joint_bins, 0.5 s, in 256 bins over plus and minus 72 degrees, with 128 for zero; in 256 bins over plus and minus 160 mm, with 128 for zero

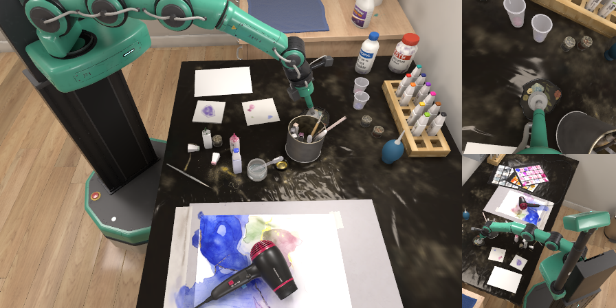R joints -42 84 -1 39 1 38 149, 578 470 6, 26 25 -93, 93 -34 17, 0. Torso joints 697. Camera 939 -195 790, -46 38 -80, 69 72 -5

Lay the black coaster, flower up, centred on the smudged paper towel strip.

128 82 143 172 128 107 128 0 128
